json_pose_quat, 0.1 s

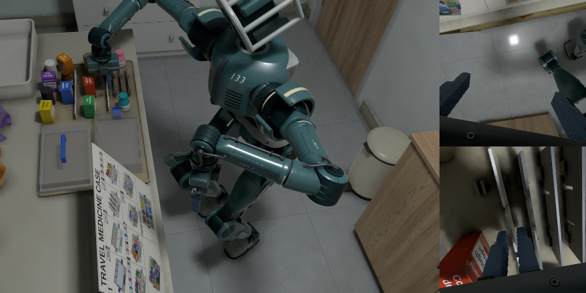R 350 -422 842, 0 0 -100, -93 37 0, 13. L 381 268 1022, 0 0 -100, -72 -69 0, 110. Base. Camera 783 780 2008, -42 -48 -77, -82 57 9
{"right": {"position": [0.350, -0.422, 0.842], "rotation": [0.001, 0.561, -0.828, -0.002], "gripper": 0.013}, "left": {"position": [0.381, 0.268, 1.022], "rotation": [0.001, -0.920, 0.392, 0.001], "gripper": 0.110}, "base": [0.000, 0.000, 0.000]}

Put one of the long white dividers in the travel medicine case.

{"right": {"position": [0.350, -0.422, 0.839]}}
